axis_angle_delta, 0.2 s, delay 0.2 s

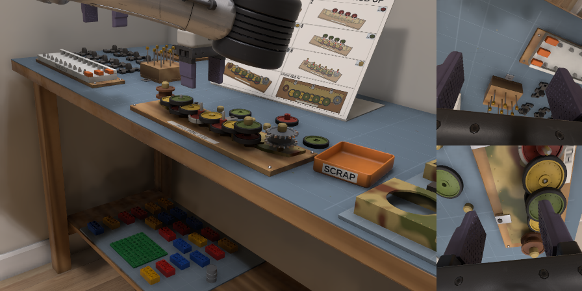R 450 -281 91, 1 0 -100, -98 20 -1, 61. L 448 18 180, 0 0 -100, 0 100 0, 94. Base. Camera -296 -889 323, 74 56 -37, 61 -79 4

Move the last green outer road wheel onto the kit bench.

right position: -4.1 2.0 -3.1; rotation: 0.25 0.96 0.11 0.6
left position: 0.0 0.0 0.0
